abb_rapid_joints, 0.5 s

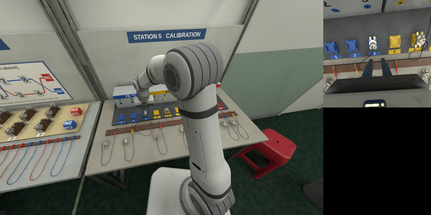R joints -37 24 106 -1 49 22, 472 305 97, 3 1 -100, 26 -97 0, 24. Torso joints 405. Base. Head 5 46. Camera 4 157 637, 69 6 -72, 9 -100 0
MoveAbsJ [-36.8,23.7,105.8,-1.0,48.6,22.4], vmax, fine, tool0;
g_MoveTo 23.7;
Set_torso [405.1];
Set_base [0.0,0.0,0.0];
Set_head [5.1,46.3];

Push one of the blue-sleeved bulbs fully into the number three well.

MoveAbsJ [-38.3,16.5,123.1,-3.1,36.1,27.5], vmax, fine, tool0;
